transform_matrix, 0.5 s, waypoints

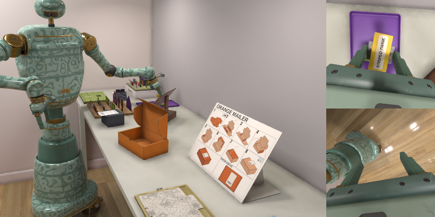R 328 -243 913, 2 18 -98, 68 -73 -12, 90. L 306 713 878, 29 37 -88, 78 -62 -1, 61. Base. Camera 1731 -955 1456, -62 73 -30, 76 65 3
right matrix: 0.736 0.677 0.022 0.328 0.663 -0.727 0.177 -0.243 0.136 -0.116 -0.984 0.913; gripper: 0.090
left matrix: 0.551 0.783 0.288 0.306 0.688 -0.622 0.374 0.713 0.472 -0.008 -0.882 0.878; gripper: 0.061
base: 0.000 0.000 0.000

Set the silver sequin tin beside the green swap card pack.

right matrix: 0.736 0.677 0.022 0.329 0.663 -0.727 0.177 -0.243 0.136 -0.116 -0.984 0.913
left matrix: 0.529 0.802 0.277 0.298 0.708 -0.597 0.378 0.706 0.469 -0.004 -0.883 0.871; gripper: 0.059
base: 0.000 0.000 0.001
